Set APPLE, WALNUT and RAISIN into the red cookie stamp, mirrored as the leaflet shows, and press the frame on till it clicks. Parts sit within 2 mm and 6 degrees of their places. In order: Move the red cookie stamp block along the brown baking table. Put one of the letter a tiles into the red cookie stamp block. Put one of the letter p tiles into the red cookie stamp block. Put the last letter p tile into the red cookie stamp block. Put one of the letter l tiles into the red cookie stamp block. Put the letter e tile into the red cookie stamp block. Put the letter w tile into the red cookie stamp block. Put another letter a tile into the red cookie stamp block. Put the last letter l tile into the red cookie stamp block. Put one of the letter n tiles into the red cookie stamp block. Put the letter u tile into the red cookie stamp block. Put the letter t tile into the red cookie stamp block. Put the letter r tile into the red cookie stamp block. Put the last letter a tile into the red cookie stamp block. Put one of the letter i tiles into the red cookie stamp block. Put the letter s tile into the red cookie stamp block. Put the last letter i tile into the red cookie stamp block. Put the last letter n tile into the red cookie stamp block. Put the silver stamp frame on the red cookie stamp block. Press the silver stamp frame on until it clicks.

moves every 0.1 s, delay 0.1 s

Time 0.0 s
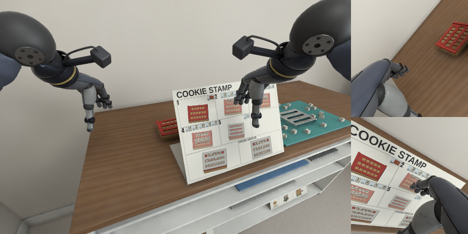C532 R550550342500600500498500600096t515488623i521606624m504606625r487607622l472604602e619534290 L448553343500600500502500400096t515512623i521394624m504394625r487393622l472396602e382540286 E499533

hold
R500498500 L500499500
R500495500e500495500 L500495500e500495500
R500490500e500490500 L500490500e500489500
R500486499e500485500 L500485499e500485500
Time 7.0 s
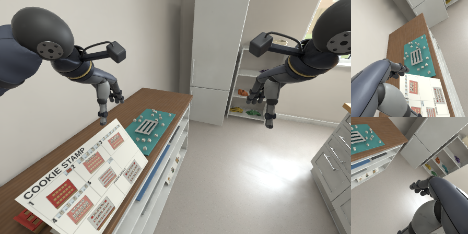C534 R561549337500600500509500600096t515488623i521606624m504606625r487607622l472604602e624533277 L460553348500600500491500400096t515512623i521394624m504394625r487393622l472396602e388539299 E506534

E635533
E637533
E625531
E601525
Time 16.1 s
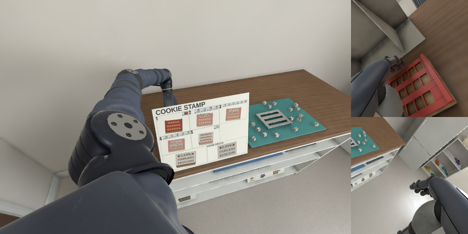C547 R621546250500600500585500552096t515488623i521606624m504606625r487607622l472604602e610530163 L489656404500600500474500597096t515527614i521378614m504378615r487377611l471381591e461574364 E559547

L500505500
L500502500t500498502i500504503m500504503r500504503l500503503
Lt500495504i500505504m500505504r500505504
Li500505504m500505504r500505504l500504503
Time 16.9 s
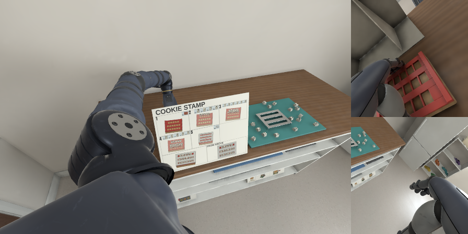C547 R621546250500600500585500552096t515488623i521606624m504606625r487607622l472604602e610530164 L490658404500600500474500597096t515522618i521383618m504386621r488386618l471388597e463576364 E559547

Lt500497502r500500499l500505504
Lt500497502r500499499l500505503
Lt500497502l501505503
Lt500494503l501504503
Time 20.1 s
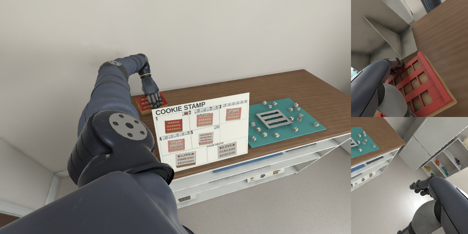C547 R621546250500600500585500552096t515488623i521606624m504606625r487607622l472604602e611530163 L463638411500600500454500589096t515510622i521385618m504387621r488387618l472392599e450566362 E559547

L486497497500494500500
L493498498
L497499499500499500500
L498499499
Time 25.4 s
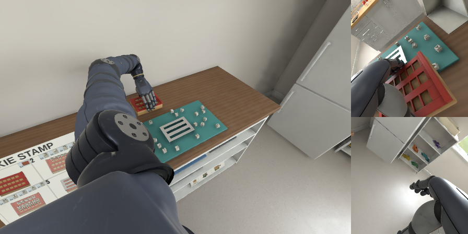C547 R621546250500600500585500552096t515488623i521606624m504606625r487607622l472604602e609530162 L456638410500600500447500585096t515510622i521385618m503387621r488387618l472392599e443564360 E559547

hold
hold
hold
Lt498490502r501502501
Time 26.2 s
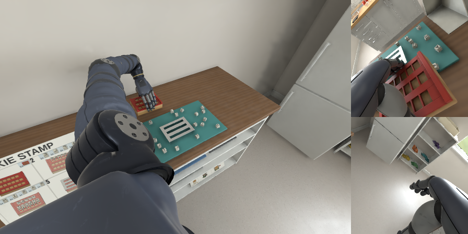C547 R621546250500600500585500552096t515488623i521606624m504606625r487607622l472604602e610530163 L457638410500600500447500585096t515510622i521385618m504387622r488387618l472392599e444564361 E559547

B506500500
B515500500
B525500500
B535500500
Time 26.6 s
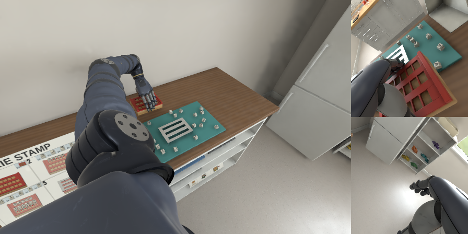C547 R621545250500600500585500552096t515488623i521606624m504606625r487607622l472604602e611530163 L457638410501600500447500585096t515510622i521385618m504387622r489387618l472392599e444564361 E559547

B543500500
B550500501
B555500501
B560500500
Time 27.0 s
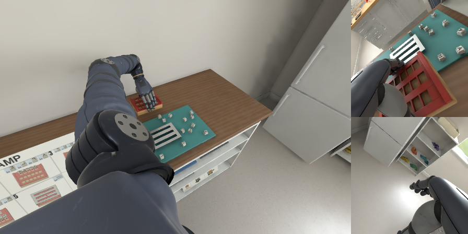C547 R621546250500600500585500552096t515488623i521606624m504606625r487607622l472604602e608530162 L457638410500600500447500585096t515510622i521385618m504387622r489387618l472392599e442564359 E559547

Lm501505501r499503501 B564500500
B567500501
B567500501
B566500500
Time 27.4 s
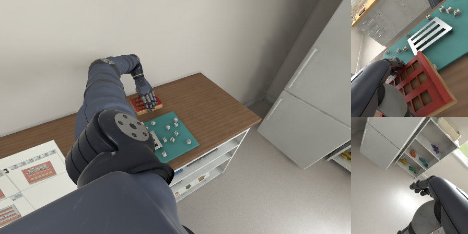C547 R621546250500600500585500552096t515488623i521606624m504606625r487607622l472604602e607530161 L457638410500600500447500585096t515510622i521385618m504387622r488387618l472392599e441564359 E559547

B564500500
B561500501
B556500501
B550500500
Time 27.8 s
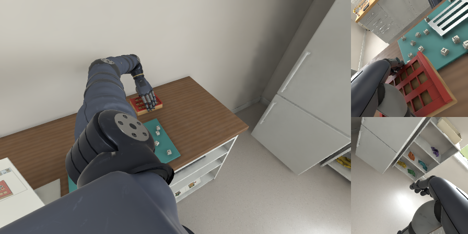C547 R621546250500600500585500552096t515488623i521606624m504606625r487607622l472604602e607530161 L457638410500600500447500585096t515510622i521385618m504387622r488387618l472392599e441564359 E559547

B543500500
B534500500
B525500500
B516500500
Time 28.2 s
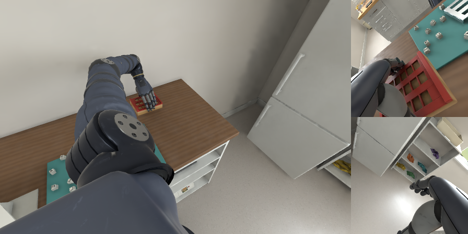C547 R621546250500600500585501552096t515488623i521606624m504606625r487607622l472604602e608530162 L456638410500600500447500585096t515510622i521385618m504387622r488387618l472392599e442564359 E559547

B507500500
hold
hold
L504498498500503500500
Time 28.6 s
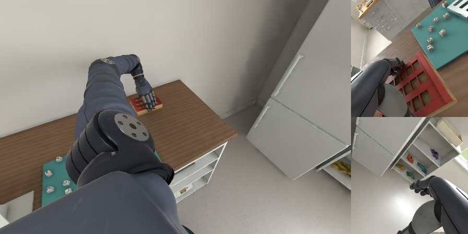C547 R621546250500600500585500552096t515488623i521606624m504606625r487607622l472604602e610530163 L457638410500600500447500585096t515510622i521385618m504387622r488387618l472392599e444564361 E559547

L512500498500507500500
L521502497500511500500
L527502495500514500500t498490502m500505501r501502501
L533503492500517500500
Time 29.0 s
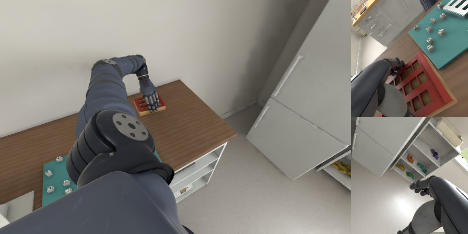C547 R621546250500600500585500552096t515488623i521606624m504606625r487607622l472604602e610530163 L463639409500600500458500591096t515510622i521385618m504387622r488387618l472392599e446564361 E559547

L537504490500518500500
L538506487500517499500
L537507484500515499500
L535509481500511500500
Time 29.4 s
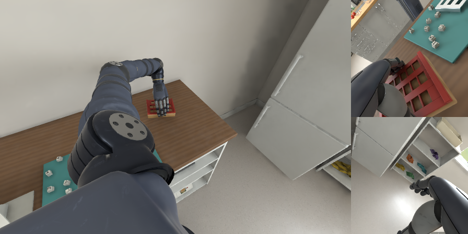C547 R621546250500600500585500552096t515488623i521606624m504606625r487607622l472604602e610530163 L479642404500600500484500599096t514510622i521385618m504387622r488387619l472392599e451567363 E559547

L531510477500506500500
L526510472500501499500
L521509468500496499500
L516509464500490500500
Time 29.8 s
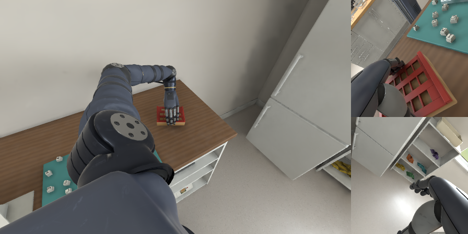C547 R621546250500600500585500552096t515488623i521606624m504606625r487607622l472604602e610530163 L493648394500600500491500600096t514510622i521385618m504387622r488387619l472392599e451568363 E559547

L512509462500486500500t500490502r500503501
L508508461499483499500
L506507461499482499500
L504505465499483499500
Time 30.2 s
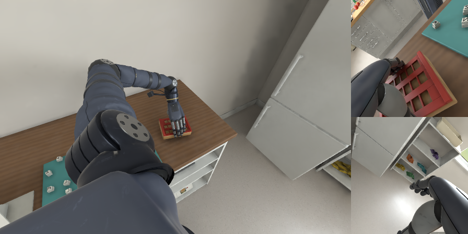C547 R621546250500600500585500552096t515488623i521606624m504606625r487607622l472604602e610530163 L498652377500600500469499595096t515510622i521385618m504387622r488387619l472392599e444564360 E559547

L503503471499485499500
L503502479500489499500
L502501486500493499500
L501499492500496500500
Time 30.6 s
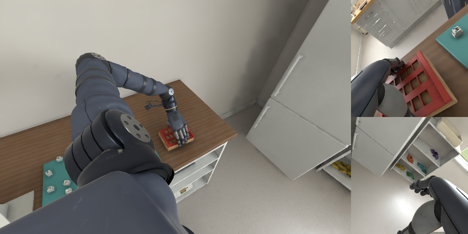C547 R621546250500600500585500552096t515488623i521606624m504606625r487607622l472604602e610530163 L500654366500600501451500587096t515510622i521385618m504387622r488387619l472392599e438558359 E559547

L500499497
L500502499
L500505499
L500505499
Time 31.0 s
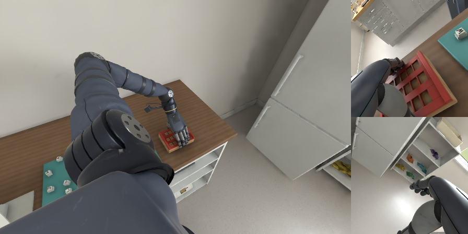C547 R621546250500600500585500552096t515488623i521606624m504606625r487607622l472604602e610530163 L500656364500600500449500586096t515510622i521385618m504387622r488387619l472392599e437557358 E559547

L500504500
L500502500
hold
hold
L500501500t500495501i500501500m500503500r500501500
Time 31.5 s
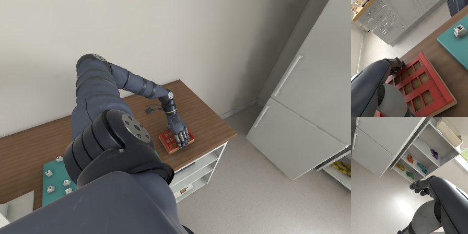C547 R621546250500600500585500552096t515488623i521606624m504606625r487607622l472604602e610530163 L500657364500600500449500586096t515510622i521385618m504387622r488387619l472392599e438559359 E559547

Lt501500500i500500501m501500500r500500501
Lt500502499i500498499m500498499r500498499l500498499
Lt500503499i500497498m500497499r500497498l500497498
Lt499504498i500496496m500496497r500496497l500496497
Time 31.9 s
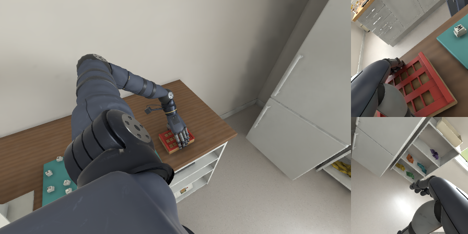C547 R621546250500600500585500552096t515488623i521606624m504606625r487607622l472604602e610530163 L500658364500600500449500586096t516512622i521384618m504386621r488386619l472391599e438559359 E559547

Lt500509496i500492494m500493495r500493494l500494495
Lt504513493i500495496m500494495r500493494l500492493
Lt500511495i500498500l499494494
Lt499507496m500498499r499498498
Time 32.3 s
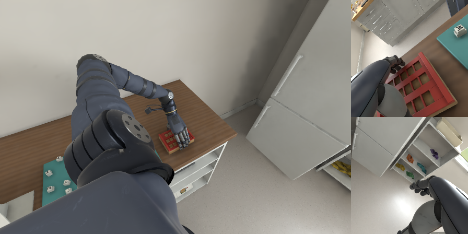C547 R621546250500600500585500552096t515488623i521606624m504606625r487607622l472604602e610530163 L500658364500600500449500586096t516521618i521377613m504380616r488379613l472384594e438559359 E559547

hold
L500497500t499502498
L500492500
L500484500
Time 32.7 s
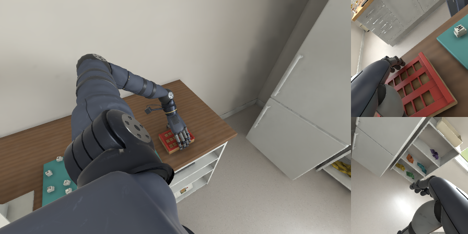C547 R621546250500600500585500552096t515488623i521606624m504606625r487607622l472604602e610530163 L500657364500600500449500586096t515528614i521378614m504378615r487377611l471381590e438559359 E559547

L500476499
L499473499
L499476500
L500483500
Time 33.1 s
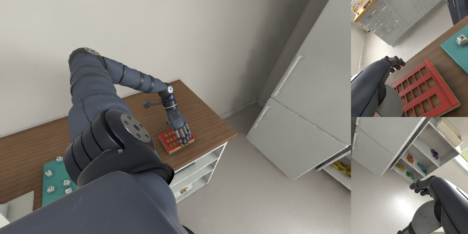C547 R621546250500600500585500552096t515488623i521606624m504606625r487607622l472604602e610530163 L500648364500600501449499586096t515529613i521378614m504378615r487377611l471381590e435553357 E559547

hold
hold
hold
L500500500
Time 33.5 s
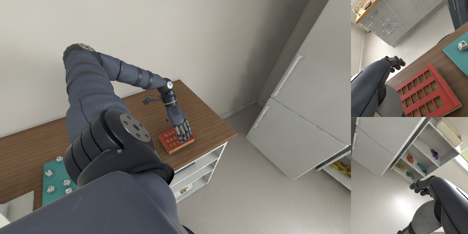C547 R621546250500600500585500552096t515488623i521606624m504606625r487607622l472604602e610530163 L500644364500600501449500586096t515529613i521378614m504378615r487377611l471381590e434551357 E559547

L500499500
L501493500
L503486501500502500500
L509479503500506500500
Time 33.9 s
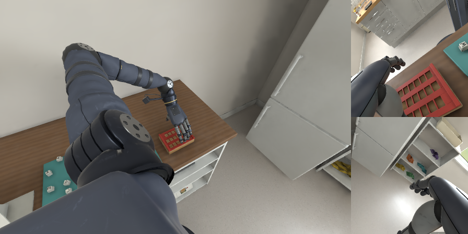C547 R621546250500600500585500552096t515488623i521606624m504606625r487607622l472604602e610530163 L500641364500600500450500586096t515529613i521378614m504378615r487377611l471381590e434550356 E559547

L514475505500509500500
L509478504
L500486500500499500500
L491493497500494500500
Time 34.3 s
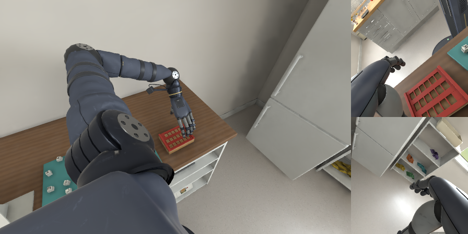C547 R621546250500600500585500552096t515488623i521606624m504606625r487607622l472604602e610530163 L504632366500600500457500590096t515529613i521378614m504378615r487377611l471381590e434551357 E559547

L487498495500493500500e488489492
L491500496500495500500
L496500498500497500500
hold
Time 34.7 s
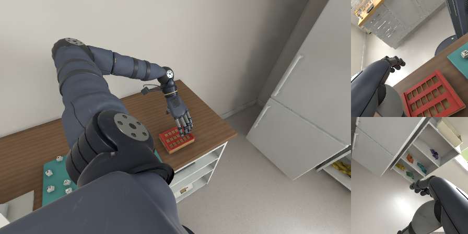C547 R621545250500600500585500552096t515488623i521606624m504606625r487607622l472604602e611530164 L500631365500600501450500586096t515529613i521378614m504378615r487377611l471381590e431547354 E559547

hold
hold
hold
B501500500
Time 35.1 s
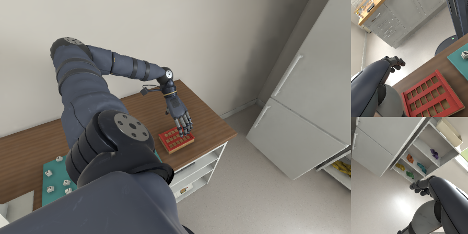C547 R621546250500600500585500552096t515488623i521606624m504606625r487607622l472604602e610530163 L500631364500600501449500586096t515529613i521378614m504378615r487377611l471381590e430546354 E559547

B507500500
B518500500
B531500500
B542500499
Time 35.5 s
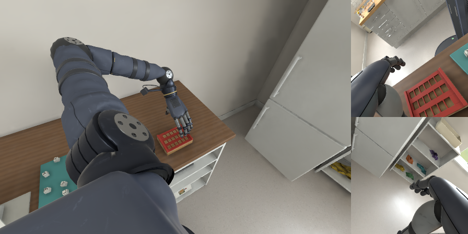C547 R621545250501600500585499552096t515488623i521606624m504606625r487607622l472604602e611530164 L500630365501600501449500586096t515529613i521378614m504378615r487377611l471381590e431546354 E559547

B551500499
B557500499
B560500499
B561500499
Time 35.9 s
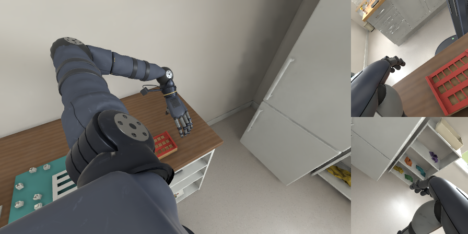C547 R621546250500600500585500552096t515488623i521606624m504606625r487607622l472604602e607530162 L500631364500600501449500586096t515529613i521378614m504378615r487377611l471381590e427546352 E559547

B560500499
B555500499
B547500499
B538500499
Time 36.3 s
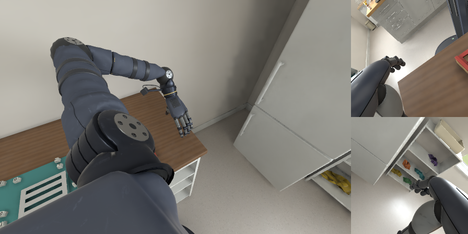C547 R621546250500600500585500552096t515488623i521606624m504606625r487607622l472604602e607530162 L499631364500600500449500586096t515529613i521378614m504378615r487377611l471381590e427546352 E559547

B527500500
B514500500
B504500502
B500500507
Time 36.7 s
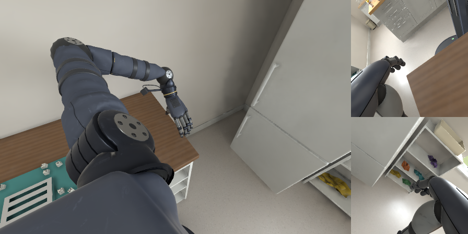C547 R621546250500600500585501552096t515488623i521606624m504606625r487607622l472604602e609530163 L499631364500600500449500586096t515529613i521378614m504378615r487377611l471381590e429546353 E559547

B499500515
B500500524
B500500531
R501501503 L500501501 B500500538
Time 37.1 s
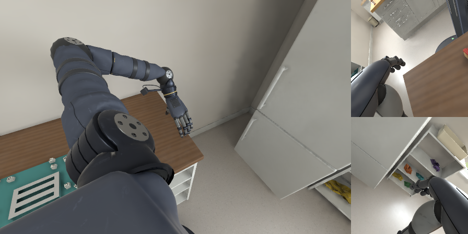C547 R621545250500600500585500552096t515488623i521606624m504606625r487607622l472604602e610530162 L500631364500600501449499586096t515529613i521378614m504378615r487377611l471381590e432546355 E559547

B500500545
B500500551
L498499500 B500500557
B500500562
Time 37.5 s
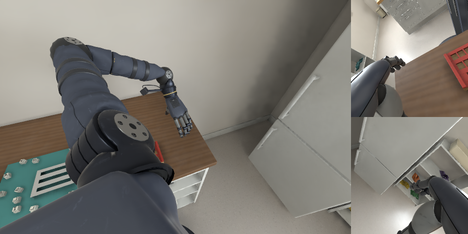C547 R621546250500600500585500552096t515488623i521606624m504606625r487607622l472604602e609530161 L500631364500600501449500586096t515529613i521378614m504378615r487377611l471381590e433546355 E559547

R500500501 B500500567
B500500571
B500500575
R499499500 B500500577
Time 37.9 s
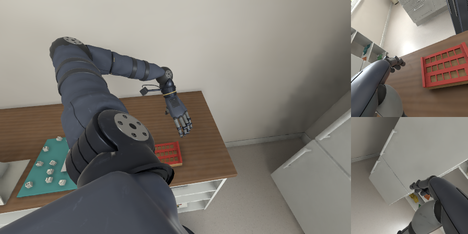C547 R620546250500600500585500552096t515488623i521606624m504606625r487607622l472604602e608530160 L499631364500600501449500586096t515529613i521378614m504378615r487377611l471381590e433546355 E559547

B500500579
B500500581
B500500582
B500500581
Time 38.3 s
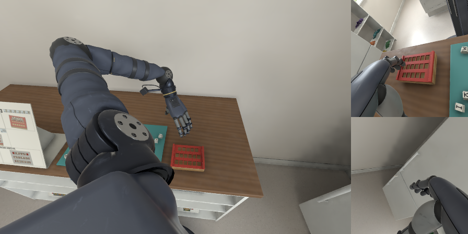C547 R621546251500600500585500552096t515488623i521606624m504606625r487607622l472604602e608530160 L499631364500600501449500586096t515529613i521378614m504378615r487377611l471381590e434546355 E559547

L499500500 B500500580
B500500578
B500500576
L500500499 B500500572
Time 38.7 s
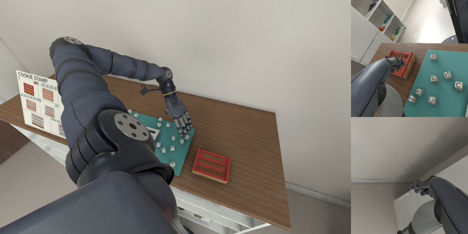C547 R621546251500600500585500552096t515488623i521606624m504606625r487607622l472604602e609530160 L499631364500600500449500586096t515529613i521378614m504378615r487377611l471381590e434546355 E559547

B500500568
B500500563
R500500499 B500500558
B500500552
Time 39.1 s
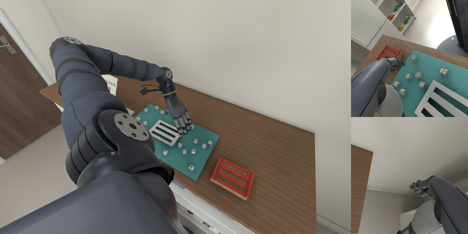C547 R621546251500600500585500552096t515488623i521606624m504606625r487607622l472604602e609530161 L499631364500600500449500586096t515529613i521378614m504378615r487377611l471381590e433546355 E559547

B500500546
L501499499 B500500540
B500500532
R501500498 L501500500 B500500524
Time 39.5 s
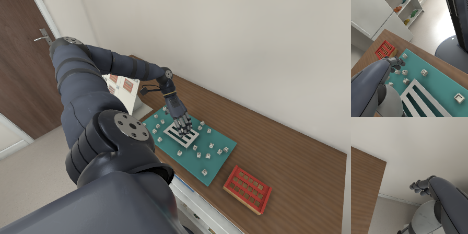C547 R621546250500600500585500552096t515488623i521606624m504606625r487607622l472604602e610530162 L499631364500600501449500586096t515529613i521378614m504378615r487377611l471381590e432546354 E559547

L501500500 B500500517
L502500499 B500500510
R500500499
hold
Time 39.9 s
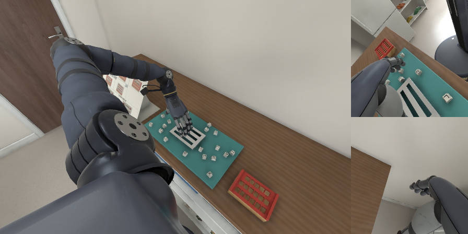C547 R621545250500600500585500552096t515488623i521606624m504606625r487607622l472604602e611530163 L500631364500600500449500586096t515529613i521378614m504378615r487377611l471381590e430546354 E559547

hold
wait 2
Li499501500m500501500l501501502
Lt501497503i498504503m499512503r500507503l501502502
Lt501492506i496509506m500550497r500539506l501516511
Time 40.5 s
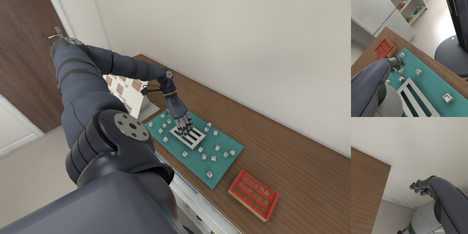C547 R621545250500600500585500552096t515488623i521606624m504606625r487607622l472604602e610530164 L500631364500600501449500586096t515529613i521378614m504378615r487377611l471381590e430546354 E559547

Lt499487508i495513508m501569477r501573484l504556511
Lt500487507i496513507m503561457r502570460l507575485
Lt501491504r504541455l506559460
Lt501495502m501509481l505526461
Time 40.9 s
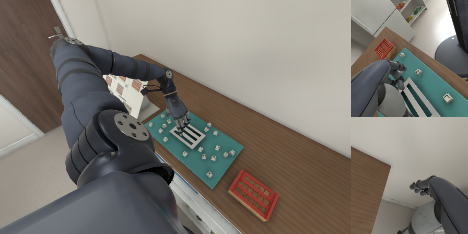C547 R621546250500600500585500552096t515488623i521606624m504606625r487607622l472604602e610530164 L500631364500600501449500586084t514517621i516390622m505447595r488448598l474436602e430546354 E559547

Lm500502494l501503478
Lr500500497
R500500500 L503499500500501500500t500487502i500507502r500500495l500499496
L509499501500504500500t500483502i500511502
